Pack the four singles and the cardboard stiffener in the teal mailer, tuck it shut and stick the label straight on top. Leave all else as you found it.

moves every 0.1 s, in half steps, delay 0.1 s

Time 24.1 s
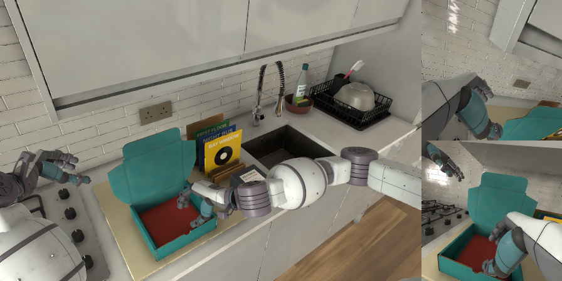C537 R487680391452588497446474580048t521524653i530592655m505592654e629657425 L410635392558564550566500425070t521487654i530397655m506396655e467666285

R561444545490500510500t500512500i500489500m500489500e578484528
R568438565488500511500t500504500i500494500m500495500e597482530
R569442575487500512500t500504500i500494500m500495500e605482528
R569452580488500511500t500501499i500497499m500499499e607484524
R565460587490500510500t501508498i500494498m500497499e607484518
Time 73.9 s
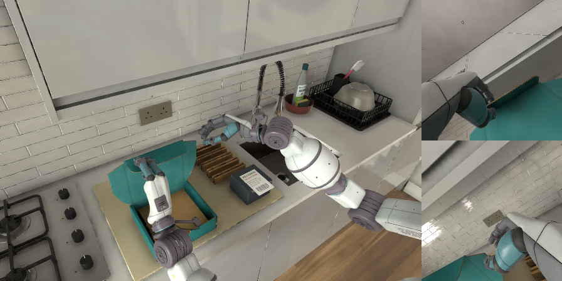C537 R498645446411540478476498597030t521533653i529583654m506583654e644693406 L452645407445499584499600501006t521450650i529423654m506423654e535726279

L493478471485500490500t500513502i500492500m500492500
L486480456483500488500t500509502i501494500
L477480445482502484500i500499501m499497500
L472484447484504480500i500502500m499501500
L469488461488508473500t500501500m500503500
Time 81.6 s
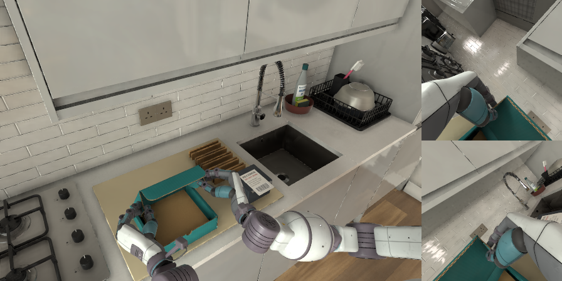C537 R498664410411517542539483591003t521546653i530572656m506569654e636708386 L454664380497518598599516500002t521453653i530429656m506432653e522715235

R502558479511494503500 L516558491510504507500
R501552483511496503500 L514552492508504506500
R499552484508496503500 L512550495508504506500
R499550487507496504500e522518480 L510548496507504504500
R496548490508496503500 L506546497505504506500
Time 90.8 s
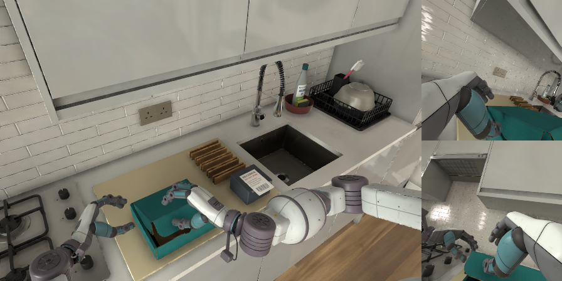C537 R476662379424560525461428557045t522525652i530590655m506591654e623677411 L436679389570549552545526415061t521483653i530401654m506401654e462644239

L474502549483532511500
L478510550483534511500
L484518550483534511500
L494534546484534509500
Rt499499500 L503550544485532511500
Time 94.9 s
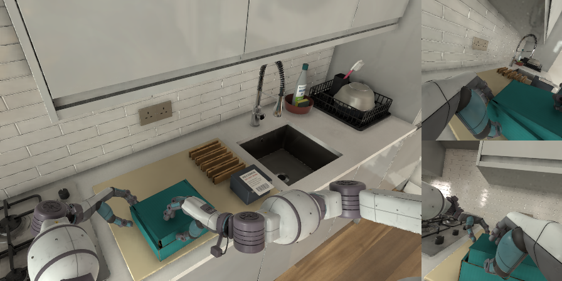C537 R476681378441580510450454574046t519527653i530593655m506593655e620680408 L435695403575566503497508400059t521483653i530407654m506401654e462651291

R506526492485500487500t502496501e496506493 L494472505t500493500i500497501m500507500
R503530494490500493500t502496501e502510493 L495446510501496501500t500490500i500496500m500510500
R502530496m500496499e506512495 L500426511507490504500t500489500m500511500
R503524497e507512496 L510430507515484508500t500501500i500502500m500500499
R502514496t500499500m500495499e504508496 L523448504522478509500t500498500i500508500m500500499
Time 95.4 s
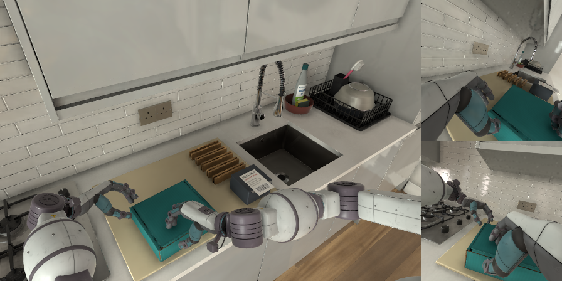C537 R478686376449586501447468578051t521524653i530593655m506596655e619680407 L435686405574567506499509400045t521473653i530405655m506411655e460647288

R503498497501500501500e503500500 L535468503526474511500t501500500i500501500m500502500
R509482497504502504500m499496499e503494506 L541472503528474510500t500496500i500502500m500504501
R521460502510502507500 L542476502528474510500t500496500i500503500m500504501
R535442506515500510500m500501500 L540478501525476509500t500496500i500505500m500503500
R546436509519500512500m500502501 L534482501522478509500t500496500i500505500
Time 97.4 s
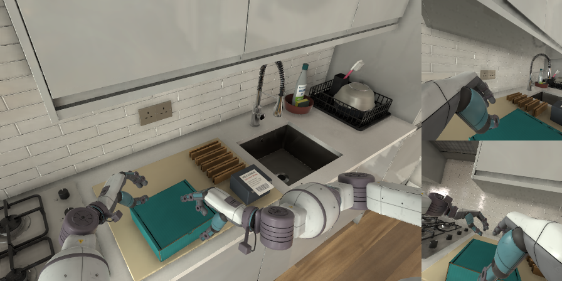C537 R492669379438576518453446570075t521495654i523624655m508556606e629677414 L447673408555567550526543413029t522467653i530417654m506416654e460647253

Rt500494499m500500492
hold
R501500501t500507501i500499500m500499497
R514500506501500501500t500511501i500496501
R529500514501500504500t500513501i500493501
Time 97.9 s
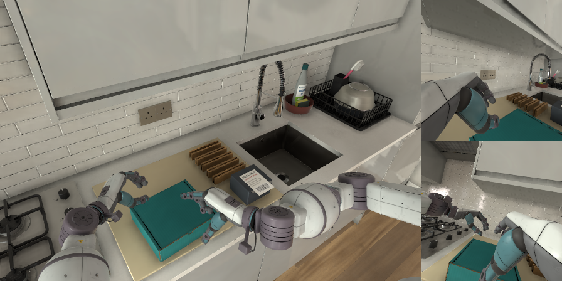C537 R492669379438576518453446570082t521489652i522628653m508555593e629677414 L447673408555567550526543413029t522467653i530417654m506416654e460647253

R550502524504500507500t500511501i500491501e562508516
R563502532504500510500i500490501e581506520
R575504537504500510500i500490500e598506521
R581502540502500511500t500500498i500489500e606508517
R582504541504500513500t500504499i500489500e613506513
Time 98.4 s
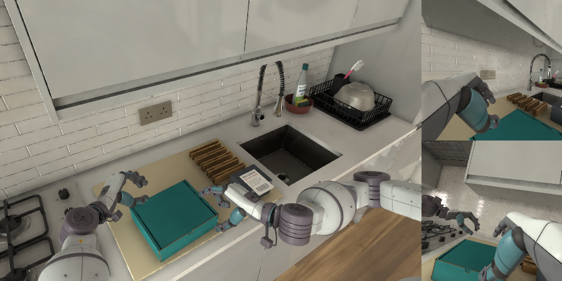C537 R506669386433571520457441568060t521503654i522612655m508555593e645678418 L447673408555567550526543413029t522467653i530417654m506416654e460647253

R582504541504500513500t500508500i500489500e614504508
R582502541505500512500t500510500i500489500e616498504
R582506541505500512500t500511500i500489500e619496499
R582504541505500512500t500510500i500490500e619492493
R582504541504500513500t500510500i501490500e621490489
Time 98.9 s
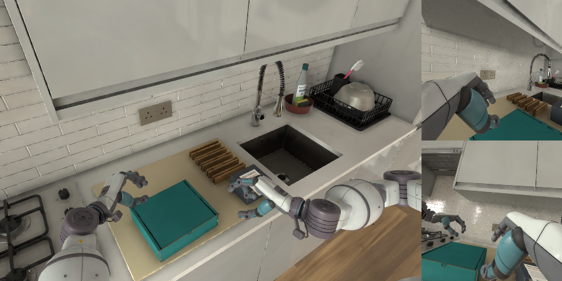C537 R526669397426563523464434566040t521515653i522595655m508555593e674679420 L447673408555567550526543413030t522467653i530417654m506416654e460647253

R582504541504500513500t500510500i501489500e619486485
R582506541504500513500t500510500i500495500e618482480
R582504541505500512500t500510500i500495500e616478474
R582504541505500512500t500500499i500498500e613476469
R582504541507500513500t500503499i501492499m500500498e610472466
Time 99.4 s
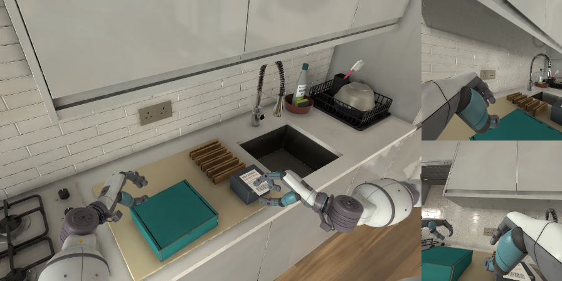C537 R547670407420554525471428563019t521530654i523584655m508554593e704674416 L447674408555567550526543413030t522467653i530417654m506416654e460647253

R581508540504500513500t500502500i500499500m500499500e605470463
R576524538502500511500m500500501e595474458
R565536535504502510500t500504500m500500501e579484456
R546556526i500497499m500500499e552498462
R525562512t500508498i501491498m500500496e526510473
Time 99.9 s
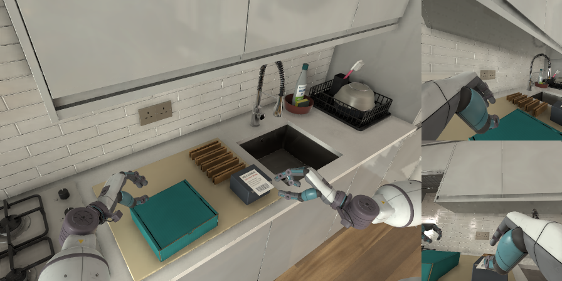C537 R566675416415545527479423560015t522533653i523582655m508554593e729668406 L447673408555567550526543413030t522467653i530417654m506416654e460647253

R511556506499500501500t500501500i500499500m500501500
R506538503i499504501m500500502
R501518501
Rm500500501
hold
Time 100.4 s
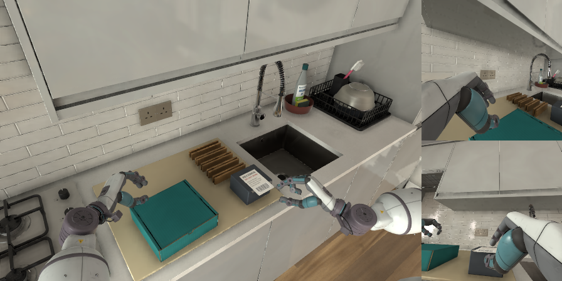C537 R568685418414544527479423561013t521535653i523581655m509554593e733670401 L447673408555567550526543413030t522467653i530417654m506416654e460647253

hold
R488502508
R477504513
R470504517
R467504517
R465504519e468512516
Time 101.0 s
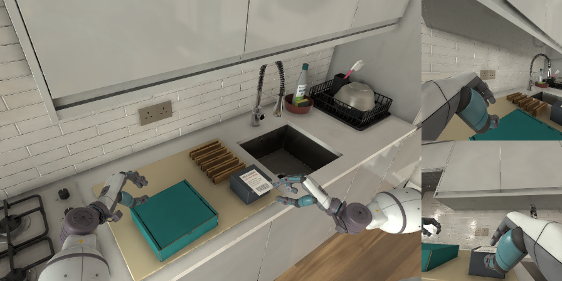C537 R564685420414544527479423561013t521534653i523582655m509554593e730672403 L447673408555567550526543413030t522467653i530417654m506416654e460647253

R467506517t500501500i500498500e467512517
R470504517t500504500i501495500e471510513
R474504513e476510509
R483498508t500504500i501495500
R494502503t500503500i500495500
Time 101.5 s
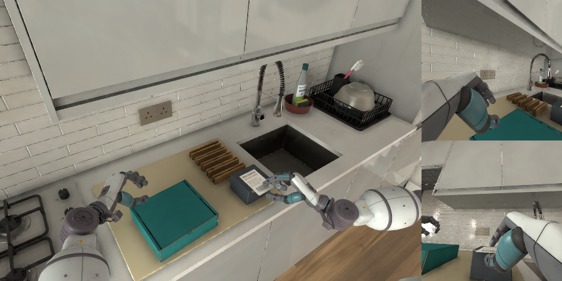C537 R556686424414544527479423561008t522537653i524578655m509554593e722675406 L447673409555567550526543413030t522467653i530417654m506416654e460647253

Rt500503500i500495500
Rt500503500i501495500
Rt500503500i501495500
Rt500503500i501495500
Rt499504500i500495500
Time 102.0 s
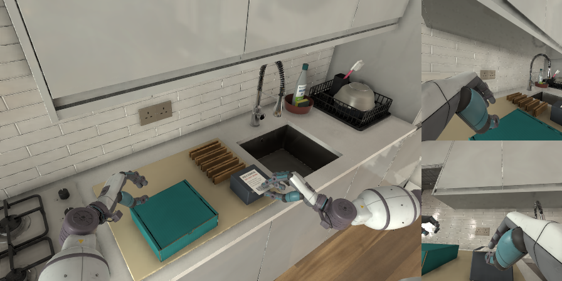C537 R556686424414544527479423561000t522542653i525571655m509554593e721676406 L447673408555567550526543413030t522467653i530417654m506416654e460647253

Ri500496500
Rt500504500i500497500
Rt501500500
Rt501503499i501495498m500500498
R497492503t501507498i502491497m500499496
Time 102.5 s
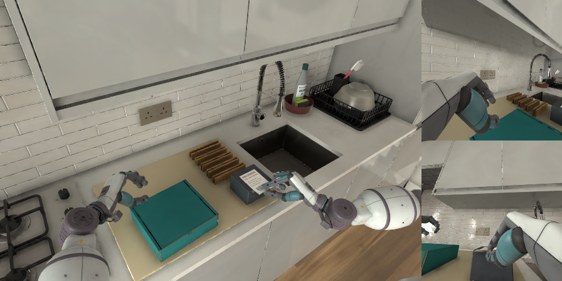C537 R556686424414544527479423561000t521545653i525567656m509554593e721676406 L447673408555567550526543413030t522467653i530417654m506416654e460647253

R494476508t501509497i502491496
R491460514m500500496
R488448517i501492497m500500496
R488442517m500500496e489472526
R488442517t500505499i501493498m500500496e488470528
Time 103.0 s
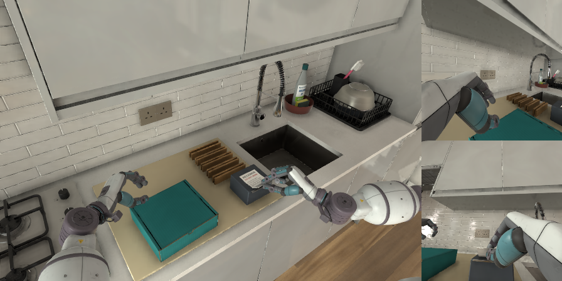C537 R554679426414544527479423561000t522548652i526564654m509554587e720674408 L447673408555567550526543413030t522467653i530417654m506416654e460647253

R485444516t499502500i500497500m500500496e485472525
R481444515t500501500i500498500e481476523
R466452507m500501499e465486527
R442470494499498499500t500502499e438502530
R419486480497498497500m500501501e413516529
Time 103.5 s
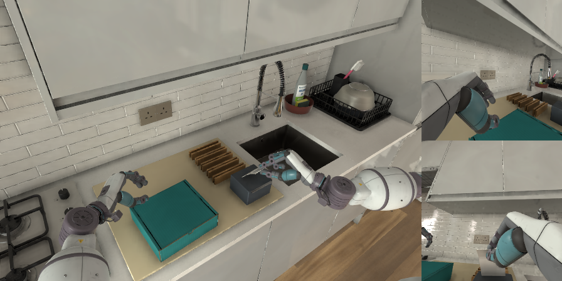C537 R549666430414544527479423561000t522547653i525564655m509554582e715667415 L447673408555567550526543413030t522467653i530417654m506416654e460647253

R401492472497498497500m500500501e394522527
R394494465496498498500t500504499i500497499e384524526
R392498464494496497500t500503499i500498499e382522520
R394496465t501504499i501497499e383518516
R395496466497498497500t501505499i501496499m500500499e384512510
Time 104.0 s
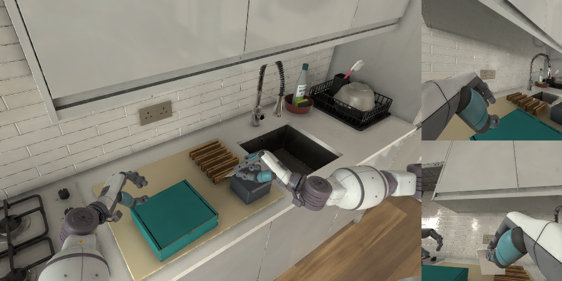C537 R525664423415547523476426563000t521546653i525564655m509555583e689672422 L447674408555567549526542413030t522467653i530417654m506416654e460647253

R395498466496498496500i501495498m500501498e384510504
R392498466496496496500t501506499i501494498m500501497e385506500
R394498465496496498500t501507498i501493498m500501497e387502496
R399504462496498498500i501492497e393504490
R409506461497498497500t501508498i501491497e404506485
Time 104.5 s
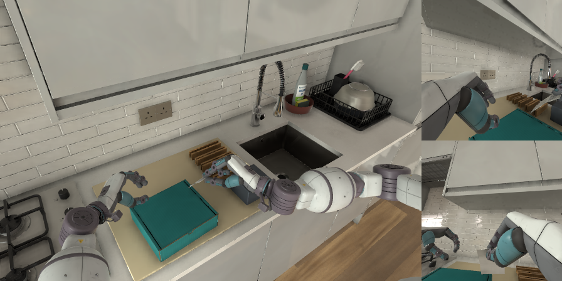C537 R499663414416550519472429564000t522548653i526564655m509556580e660674423 L447673408555567550526543413030t522467653i530417654m506416654e460647253

R422510460499496499500m500500499e420508482
R435516459499496499500e434512479
R444524457500496500500e441518475
R453530459t501506498i501493498e454522474
R472538464501498501500t501504499i501496499e474526475
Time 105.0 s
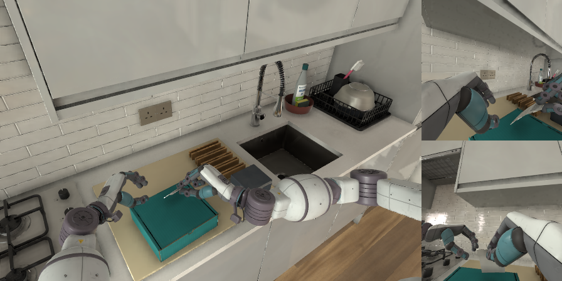C537 R479666404416552516469430565000t521548653i525564655m509556579e640677418 L447674408555567550526543413030t522467653i530417654m506416654e460647253

R491542470501498501500t500502499i500498499e495530477
R508544476503498503500t500501500i500501500e511532479
R515544481t500501500e518532481
R516540485503500503500t500501500e518528484
R510530488t500500499i499503501
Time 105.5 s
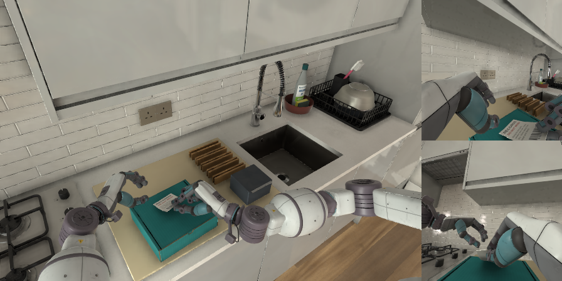C537 R477677397415550516469428563000t521546654i525562654m509556579e638684412 L447673408555567550526543413030t522467653i530417654m506416654e460647253

Rt500500499i499505501
Rt501496499i499510500m500500501
Rt501492500i498516501m500499506
R501502501t500491500i498513500m500498509
Rt500492500i499505500m500499508
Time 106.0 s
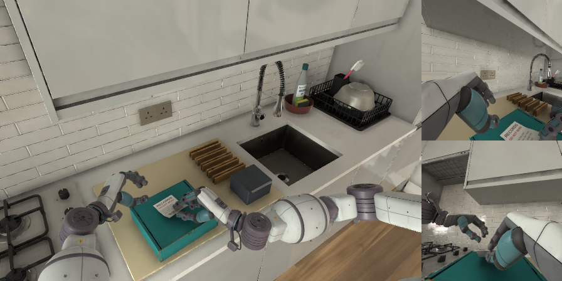C537 R478680395414549516470428562001t522542653i524571655m509556581e640687411 L447673408555567550526543413030t522467653i530417654m506416654e460647253

Rm500501505
Rm500500503
Rt500500501m500500503
hold
Rt500502501m500500502
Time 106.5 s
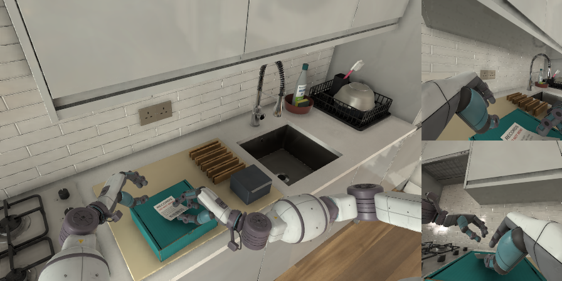C537 R478681395415549516470428562011t521534653i524576655m509554590e640687411 L447673408555567550526543413030t522467653i530417654m506416654e460647253

Rt500502500m500500502
Rt500502500
Rt500502500
R497500497500502500500t500502500
R495500494500506500500
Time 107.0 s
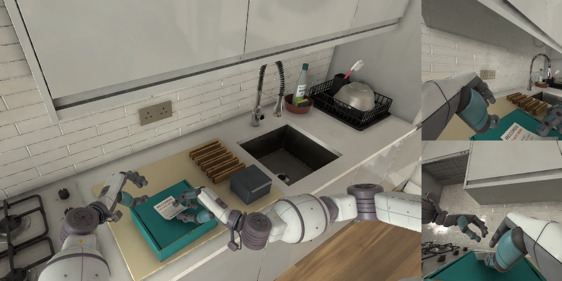C537 R478681395415549516470428562008t521537654i524576655m509554593e640687411 L447673408555567550526543413030t522467653i530417654m506416654e460647253

R493500493500510500500
R492500491500512500500
R492500491501510501500
hold
R499500499500502500500t502500500
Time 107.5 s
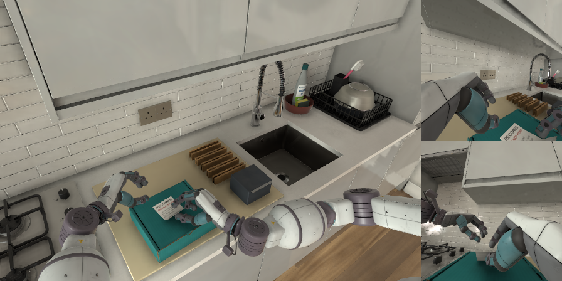C537 R477680394416549522475428564006t520539653i524576655m509554593e636689407 L447673408555567550526543413030t522467653i530417654m506416654e460647253

hold
Rt502499500
hold
Rt501500500i500498500 L499502499
R500502497t501500500i501494500 L499514496500500497500
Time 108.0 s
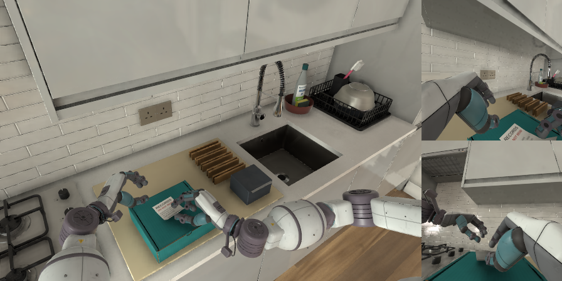C537 R477680394416549523475428564006t521539653i524576655m509554593e636690407 L447673408555567550526543413030t522467653i530417654m506416654e460647253

R502506496t500500501 L499528490499498496500
R500508494t500499500i501494500 L498540486499498496500
R500506494i501494500 L496542484499496496500
R496494501t501502500i500497500e494492505 L498540489
R490484510t501506499i500496498m500500499e490484510 L499532493497498497500
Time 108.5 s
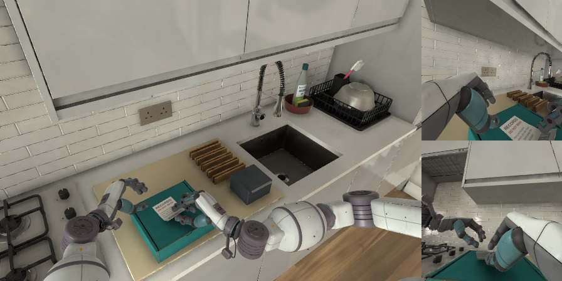C537 R477681393416549523475428564002t521539653i525568656m509554593e636691406 L447680406556566550529541414030t522467653i530417654m506416654e461649251

R484476518t502509498i501495497m500499496e485480511 L499522499499500499500
R482480519t501509498i501494497e486482508 L500520500
R482480522i501495498m500500496
R484482521m500500496 L501512501
R490490515m500500496 Lt496504501
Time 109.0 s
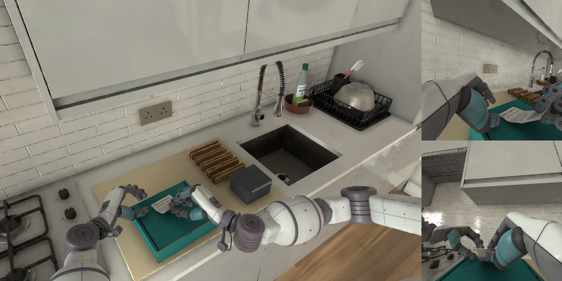C537 R474677396416549523475428564000t522546652i525563653m509554589e633686408 L446685405557565550530540413027t524464653i530417654m506416654e462651251

R494498508m500500496
Ri501495499m500500496 Lt495505501
Rt501505499m500500496 Lt494506501
Rm500500496 Lt493507501
Rt501507498m500501497 L503510503
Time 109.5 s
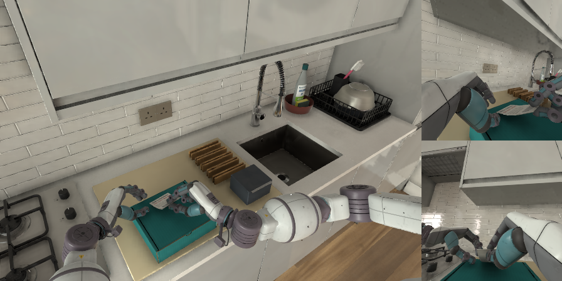C537 R472675398416549523475428564000t522546652i526562654m509554582e632686409 L446685405557565550530540413027t524464653i530417654m506416654e462651251

Ri500494498 Lt493508501
Rm500502499 Lt492508501
R498502504i501494498m500501499
Lt492509501
Lt492509501
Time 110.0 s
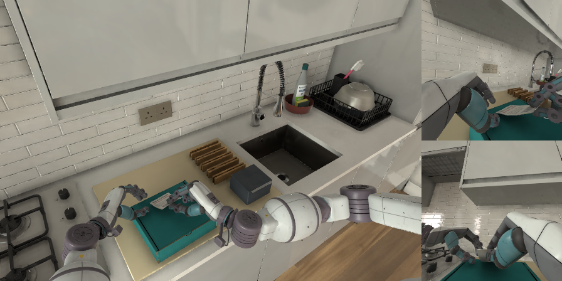C537 R472675398416549523475428564000t522546652i525562654m509556579e632686409 L447685405557565550530540413027t523465653i530417654m506416654e462651251

Lt491510501
hold
R499500499 Lt491511501
R503502494500506500500
R508506488500510500500 Lt491511501
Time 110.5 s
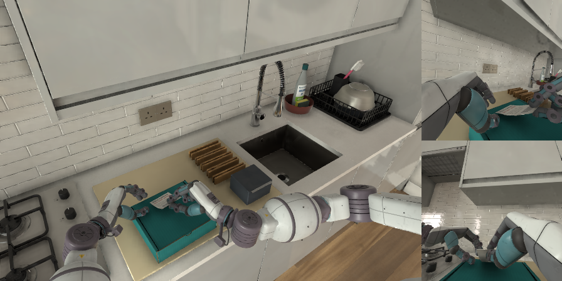C537 R473675399416549523475428564000t522546652i526562654m509556578e632686409 L447685405557565550530540413028t522465653i530417654m506416654e462651251

R511512482500512500500e492518483
R511514482500510500500
R510518485 Lt491512500
R509522486
R508524488 Lt490512500
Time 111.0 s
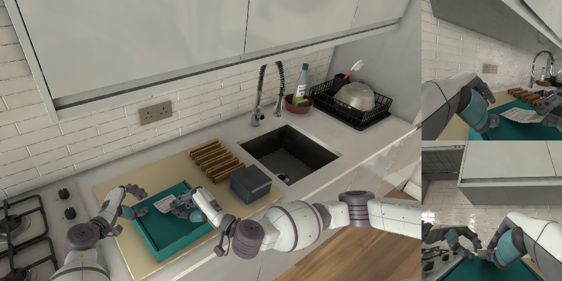C537 R475678395418549529480428566000t522546652i526562654m509556578e631690405 L447685405557565550530540413028t522466653i530417654m506416654e462651251

R506520489 Lt490512501
R503512494 Lt490512501
Rt501505499i501496499 L500508500
R496500504t500501500i500499500 L504492502t490513501
R496496507t500499500i500501500 L507476502
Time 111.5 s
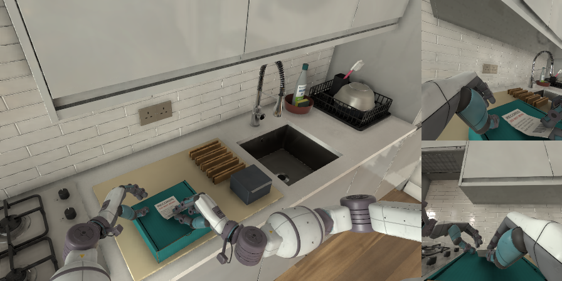C537 R477681393418549529480428566000t522546652i526562654m509556578e633692403 L447684405557565550530540413029t521467653i530417654m506416654e462651251

R496494507 L508464503t493511501
R498494504t500499500i500501500e500490508 L508464503t498505500
R500498503t500499500i500502500 L504476502t506493500
Rt500496500i499504500 L503492500t508490499
Rt500493500i498509500m500499505 Lt507491499
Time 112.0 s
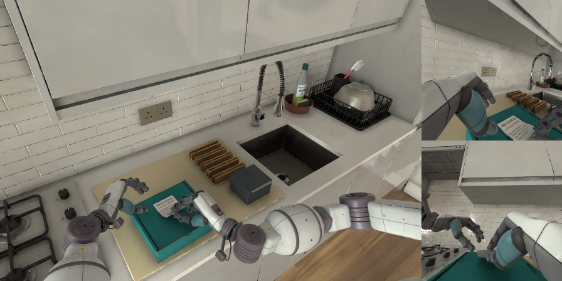C537 R476680394418549529480427566000t521544653i526564654m509556578e632691404 L448678406557566550530540413040t514477654i530417654m506416654e461647250

Rt500492500i498509501m500500507
Rt500494501i499507501m500499509 Lt502498500
Rt500496501i499504501m500500504
Ri500502500m500500503
R501500499m500500503 Lt500499500
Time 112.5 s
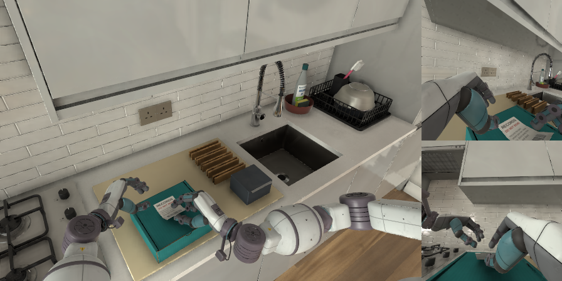C537 R476681394418549529480428566009t521536653i524574655m509555587e632691404 L448677406557565550530540413031t521468653i530417654m506416654e461647250

Rt501500500
Rt501501500m500500503
Rm500500503
Rt501502500
hold
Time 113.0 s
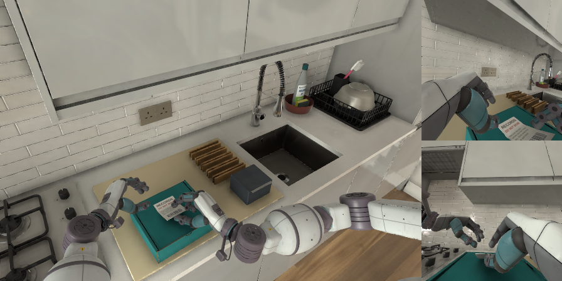C537 R477680394418549529480428566009t521535653i524575655m509555591e633691404 L448677406557565550530540413030t521467653i530417654m506416654e461647250

hold
Rt500501499
L507504504
Rt500501500 L519508512
L535512520
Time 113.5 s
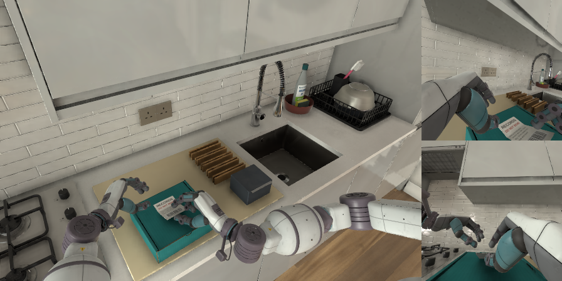C537 R477681394418549529480428566007t522537653i524575655m509555592e632691404 L449678406557565550530540413030t521467653i530417654m506416654e461647250

L547514527
L548516529
L546520526
L530520518
Rt499500500 L521522511
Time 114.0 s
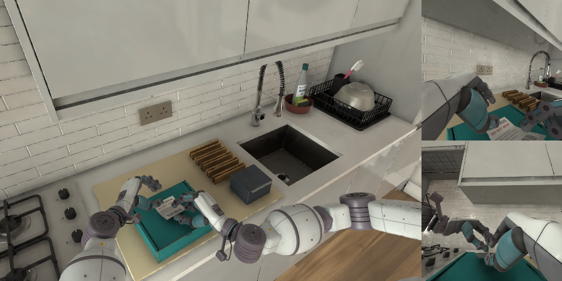C537 R477681394418549529480428566007t522538653i524575655m509555592e632691404 L459681412557566550530540413030t521467653i530417654m506416654e461649253

L510522505
L506522503
L503520503
R497502503 Lt498503501
Lt496505501
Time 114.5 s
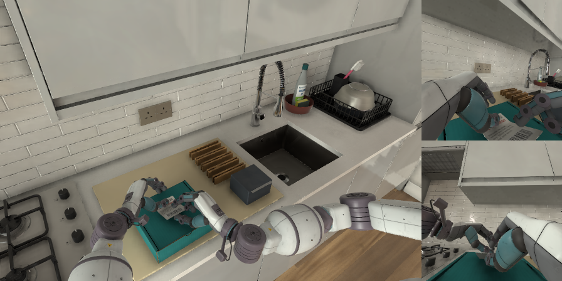C537 R477680394418549529480428566007t521538653i524575655m509555592e632691404 L462685413557565550530540413026t525463652i530417654m506416654e461651254

Lt494508501
Lt493509502
Lt493510502
Lt492511502
Rt501500500 Lt491512502
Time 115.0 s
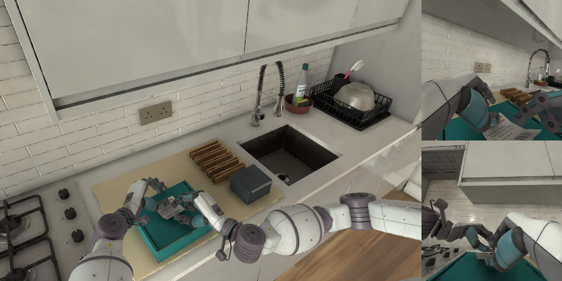C537 R477681394418549529480428566007t521538653i524575655m509555592e632691404 L462685414557565550530540413025t525462652i530417654m506416654e461651254

Lt491513502
Lt490514501
Lt490514501
Lt489515501
R499502501 Lt489516501
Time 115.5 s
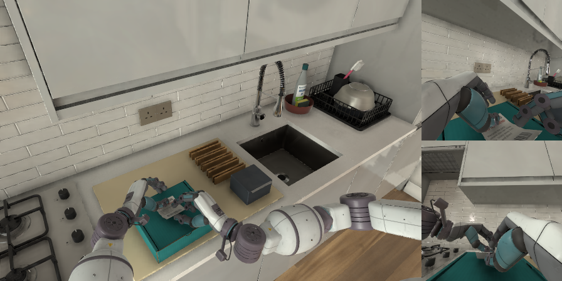C537 R477680394418549529480428566007t522538653i524575655m509555592e632691404 L462685414557565550530540413026t524463652i530417654m506416654e461651254

hold
Rt500499500 Lt489517501
Lt488517502
Lt488518502
R497502503
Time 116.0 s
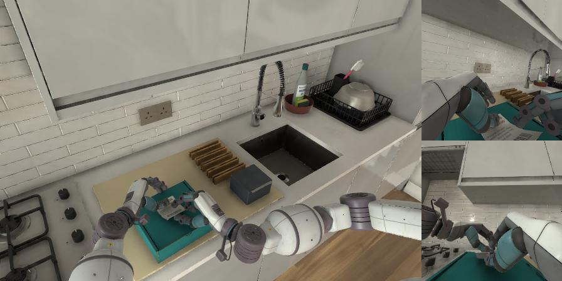C537 R477681394418549529480428566007t522537653i524575655m509555592e632691404 L462685414557565550530540414027t523464652i530417654m506416654e461651254

R494502503 Lt488519501
Rt499501500 L499516499t488519501
Lt487520501
hold
Lt487520500
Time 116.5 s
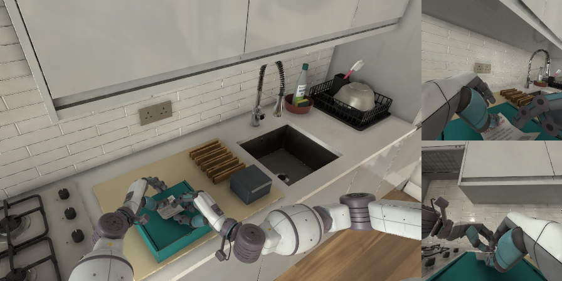C537 R476681394418549529480428566007t521537653i524575655m509555592e632691404 L462685414557565550530540414028t522465653i530417654m506416654e461651254

Lt487521500
R500500500
R500500497
R502500496 Lt487521500
R503500494
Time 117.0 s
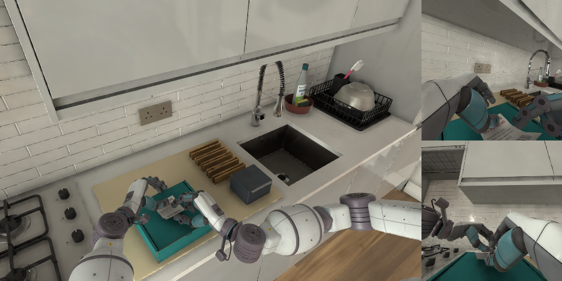C537 R477681394418549529480428566007t521537653i524575655m509555592e632691404 L462685414557565550530540414028t522466653i530417654m506416654e461651254

R503500494 Lt487522500
R504498493
R504498493t501501499
R503498492 Lt486521500
R503498492t502501499
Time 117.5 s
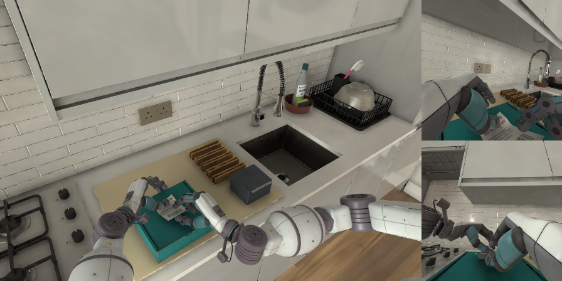C537 R478680393418549529481428566007t520537653i524575655m509555592e633692403 L462684414557565550530540414031t522468653i530417654m506416654e461651254

R505498490t503501500 Lt486519500
R506498489
R505496487 Lt486518500
Rt504501500 Lt486517500
Lt485515500
